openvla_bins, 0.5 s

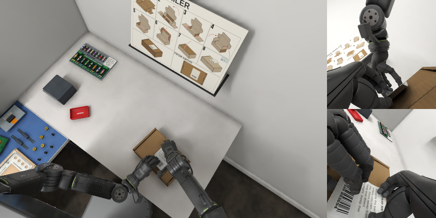R 18 205 1019, 6 34 94, -38 -86 34, 38, tips 13 14 104, 18 63 105, 3 65 105, -10 66 103, -23 67 92. L -34 247 984, 56 -28 78, -44 70 56, 16, tips 13 -24 105, 18 -53 105, 4 -53 105, -10 -51 102, -23 -51 92. Base. Camera 1112, 0 -37 -93

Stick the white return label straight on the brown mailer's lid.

128 128 128 128 128 128 124 128 129 129 128 130 128 128 128 128 128 128 128 128 128 128 103 141 96 128 128 128 93 128 129 128 128 128 128 128 128 128 127 125 128 128 126 128 128 128 128
